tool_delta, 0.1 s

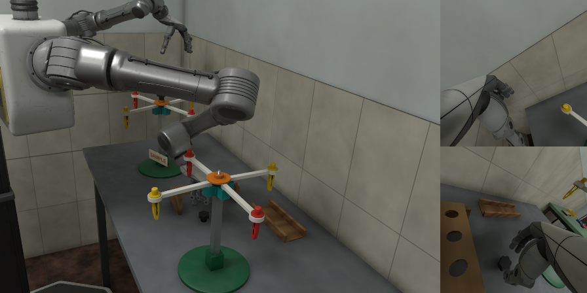R -16 645 1066, 0 100 0, 90 0 -44, 45, tips 14 20 134, 25 82 135, 7 82 135, -11 43 71. L -163 274 1639, 0 100 0, -80 0 -60, 104, tips 9 10 133, 25 -112 135, 7 -113 135, -11 -113 131. Base. Camera 705, 2 39 92, 100 -5 0

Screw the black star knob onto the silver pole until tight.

R500500505500500500501t500500500m500500500r500500500 L500500500 B500500500
